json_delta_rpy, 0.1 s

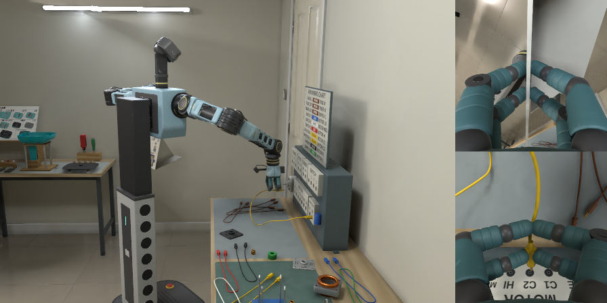R 366 -478 135, 4 -2 -100, 56 83 0, 0, tips 19 -5 110, 19 7 110, -19 9 109, -19 -10 109. L 247 519 360, -25 0 -97, 97 0 -25, 0, tips 19 4 129, 19 -9 129, -19 -9 130, -19 3 130. Base. Camera -910 -1789 713, 60 78 -21, 79 -61 1

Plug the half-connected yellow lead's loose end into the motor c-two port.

{"right": {"position": {"x": 12.2, "y": -7.9, "z": -12.3}}}
